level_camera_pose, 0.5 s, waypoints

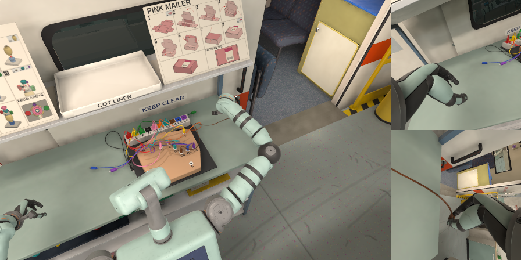R 214 968 874, 34 91 -24, 44 7 90, 1, tips 12 30 105, 13 50 106, 6 37 53. L -578 896 380, 33 91 26, 62 0 -79, 16, tips 13 -19 104, 13 -59 105, 5 -36 62. Base. Camera 1096, -1 76 65, 100 2 0
R554742469534591476544507590001t500500500i500500500m500500500 L356724345533591526562500421016t500500500i500500500m500500500 B500500500

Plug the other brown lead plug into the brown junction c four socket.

R526736474490599497522506597000t503523490i505477489 Li500501500
